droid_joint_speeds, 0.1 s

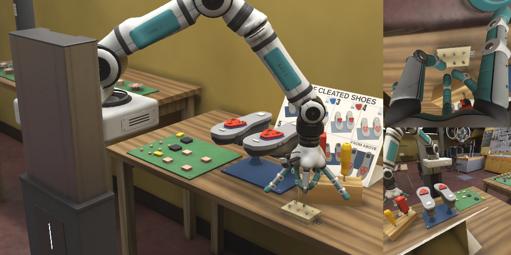R joints 51 53 91 0 36 -81, 421 -445 87, 0 1 -100, 87 50 0, 17, tips 0 -16 133, 107 -34 135, 10 14 133, -10 13 133, -113 -36 129. Torso joints 763. Base. Camera -800 -1197 809, 66 66 -35, 70 -71 -2

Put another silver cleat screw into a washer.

[0.03, 0.24, -0.18, 0.00, -0.07, -0.03, 0.89, 0.000, 0.000, 0.000, 0.000, 0.000, 0.000, 0.000, 0.000, 0.000, 0.000, 0.000, 0.000, 0.000, 0.000, 0.000, 0.000, 0.000, 0.000, 0.00]
